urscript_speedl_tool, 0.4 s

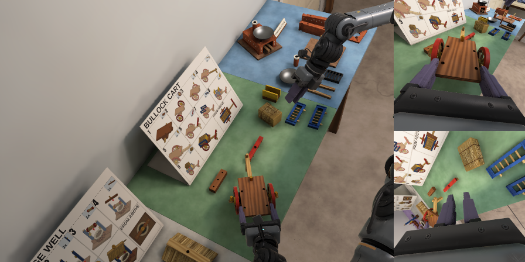R 210 1057 930, -51 84 -18, 75 54 38, 20. L 52 1130 546, -8 38 92, 100 4 7, 84. Base. Camera 1234, -9 79 61, 99 12 0

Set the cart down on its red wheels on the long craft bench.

speedl(in_tool([0.019, 0.049, -0.026, 0.03, 0.21, -0.45]), a=5) # right
rq_move(201) # right
speedl(in_tool([-0.080, -0.007, 0.006, 0.03, 0.01, -0.11]), a=5) # left
rq_move(55) # left
set_base([0.000, 0.000, 0.000])
